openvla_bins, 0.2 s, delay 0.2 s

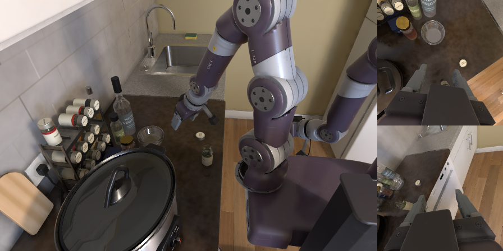R 321 11 909, -49 -2 87, 87 -4 49, 75. L -19 -17 859, -28 46 84, 77 -42 48, 67. Camera 738, -3 -77 -64

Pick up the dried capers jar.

109 134 148 173 117 122 203 148 152 138 128 136 134 182
